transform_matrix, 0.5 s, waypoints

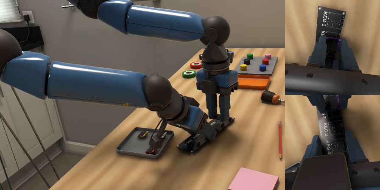R 612 124 19, 31 58 -75, 89 -46 0, 49. L 652 178 41, 1 0 -100, 89 -46 0, 26. Camera 734 -580 433, -33 86 -38, 94 30 -14
right matrix: 0.343 0.888 0.307 0.612 0.669 -0.461 0.583 0.124 0.659 0.005 -0.752 0.019; gripper: 0.049
left matrix: 0.458 0.889 0.006 0.652 0.889 -0.458 0.001 0.178 0.004 0.005 -1.000 0.041; gripper: 0.026

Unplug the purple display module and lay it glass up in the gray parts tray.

right matrix: 0.350 0.889 0.295 0.608 0.681 -0.458 0.572 0.123 0.643 0.000 -0.766 0.007; gripper: 0.039
left matrix: 0.458 0.889 0.002 0.653 0.889 -0.458 0.001 0.179 0.002 0.002 -1.000 0.045; gripper: 0.018
